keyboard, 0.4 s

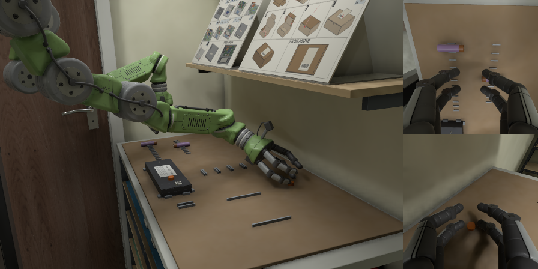R 232 374 968, 74 50 -46, -53 0 -85, 25, tips 19 -21 146, 18 20 147, -18 20 147, -18 -20 146. L -172 334 1406, 0 100 0, 95 0 31, 40, tips 18 28 146, 18 -28 147, -18 -28 147, -18 28 146. Base. Camera 1279, -1 25 97, 100 5 0

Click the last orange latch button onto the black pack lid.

R> f8 x14 thumb 0 5 0 index 0 -5 0 middle 0 -7 0 ring 0 4 0 L> x1
